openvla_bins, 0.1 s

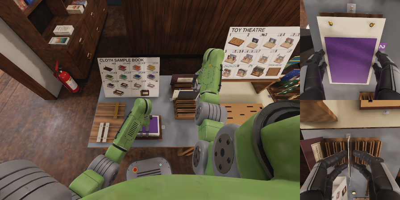R 311 -83 830, 0 50 87, 1 87 -50, 12, tips 19 -14 146, 18 14 146, -18 14 146, -18 -14 146. L -36 160 822, 0 51 86, -1 -86 51, 124, tips 18 70 148, 18 -70 148, -18 -70 148, -18 70 148. Base. Head -10 60. Camera 1651, 0 -50 -87

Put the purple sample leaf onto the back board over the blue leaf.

128 128 128 128 128 128 25 128 128 128 128 128 128 128 128 128 128 128 128 128 127 127 128 128 128 220 128 128 128 128 128 128 128 128 128 128 128 128 128 128 128 128 128
